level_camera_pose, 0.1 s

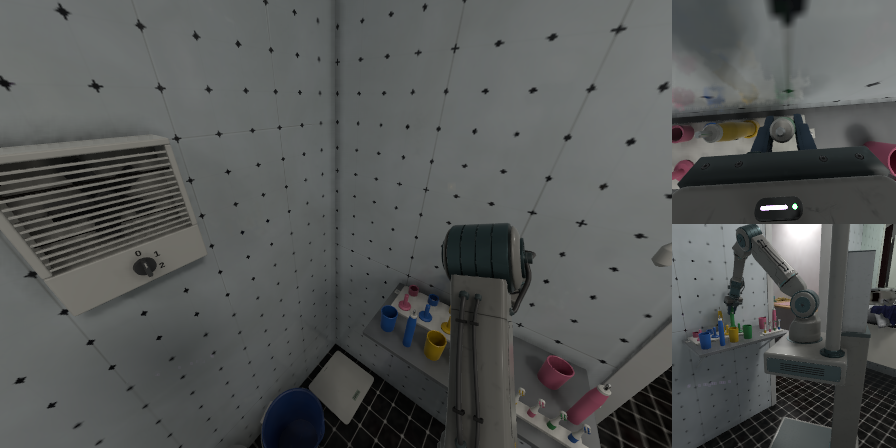R 523 598 543, 31 87 39, 79 -1 -61, 27. Base. Camera 734, 0 48 87, 100 0 0
R631650386531587539579499439027 B500500500

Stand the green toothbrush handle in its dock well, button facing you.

R631654386531587539579499439018
